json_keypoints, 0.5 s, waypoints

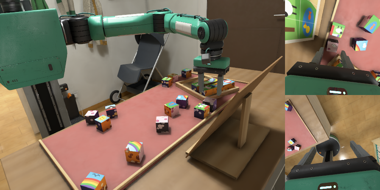R 514 -199 330, 0 0 -100, 0 -100 0, 110. L 599 566 87, -1 1 -100, -91 -41 0, 54. Base. Camera 1077 72 385, -83 38 -41, 46 88 -11
{"right": {"points": [514.7, -198.3, 450.4, 514.5, -133.5, 330.3, 514.4, -263.5, 330.6]}, "left": {"points": [599.8, 565.3, 207.0, 564.9, 551.2, 87.2, 632.6, 581.5, 86.9]}, "base": [0.0, 0.0, 0.000]}

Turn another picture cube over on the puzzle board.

{"right": {"points": [514.7, -198.6, 450.4, 514.6, -133.7, 330.4, 514.5, -263.7, 330.5]}, "left": {"points": [601.4, 563.6, 165.1, 566.7, 549.5, 45.2, 634.4, 579.7, 44.9]}}
